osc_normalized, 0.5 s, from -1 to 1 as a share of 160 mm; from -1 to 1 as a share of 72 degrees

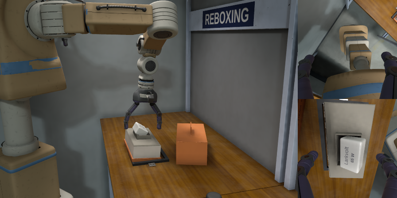R 317 -337 108, -8 7 -99, -76 64 11, 114, tips 0 -66 147, 0 65 147. L 265 100 424, 0 0 -100, 0 -100 0, 126, tips 0 75 146, 0 -74 147. Base. Camera -473 -967 459, 77 59 -24, 60 -80 -2

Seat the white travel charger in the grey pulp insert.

[-0.019, 0.016, -0.274, -0.003, -0.008, 0.000, -0.66, 0.000, 0.032, 0.001, 0.000, -0.026, -0.001, 0.000, 0.000, 0.000, 0.000, 0.000, 0.000, -1.00, 0.000, 0.000, 0.000, 0.000, 0.000, 0.000, 0.000, 0.000, 0.000]
